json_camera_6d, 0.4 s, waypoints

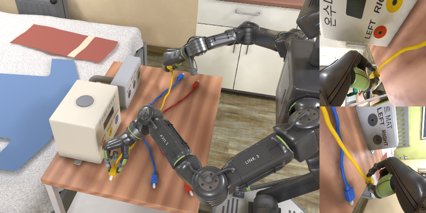R 51 -178 1579, 0 27 96, -100 -1 0, 3, tips 14 34 123, 27 60 125, 6 44 66, -10 41 58, -21 40 53. L -152 206 1145, -12 98 15, 98 14 -15, 5, tips 15 -33 124, 15 -61 126, 6 -44 65, -10 -41 58, -21 -41 52. Base. Camera 1809, 0 -75 -66
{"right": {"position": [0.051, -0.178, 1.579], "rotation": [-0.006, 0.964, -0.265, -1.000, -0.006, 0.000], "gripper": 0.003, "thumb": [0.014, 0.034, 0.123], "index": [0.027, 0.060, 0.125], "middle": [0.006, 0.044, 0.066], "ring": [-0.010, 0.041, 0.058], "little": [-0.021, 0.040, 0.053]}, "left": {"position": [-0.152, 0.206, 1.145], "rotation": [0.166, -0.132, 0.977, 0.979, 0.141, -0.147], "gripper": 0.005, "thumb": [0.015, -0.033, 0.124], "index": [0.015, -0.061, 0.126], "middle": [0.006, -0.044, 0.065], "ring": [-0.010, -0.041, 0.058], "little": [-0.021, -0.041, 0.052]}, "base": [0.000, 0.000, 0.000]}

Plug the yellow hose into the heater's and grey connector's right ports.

{"right": {"position": [0.052, -0.185, 1.573], "rotation": [-0.005, 0.964, -0.265, -1.000, -0.005, 0.001], "gripper": 0.000, "thumb": [0.023, 0.056, 0.115], "index": [0.020, 0.035, 0.113], "middle": [0.006, 0.045, 0.064], "ring": [-0.010, 0.042, 0.056], "little": [-0.021, 0.041, 0.051]}, "left": {"position": [-0.152, 0.201, 1.140], "rotation": [0.166, -0.132, 0.977, 0.979, 0.140, -0.147], "gripper": 0.000, "thumb": [0.018, -0.057, 0.114], "index": [0.020, -0.036, 0.115], "middle": [0.006, -0.045, 0.063], "ring": [-0.011, -0.043, 0.055], "little": [-0.021, -0.041, 0.051]}, "base": [0.000, 0.000, 0.000]}
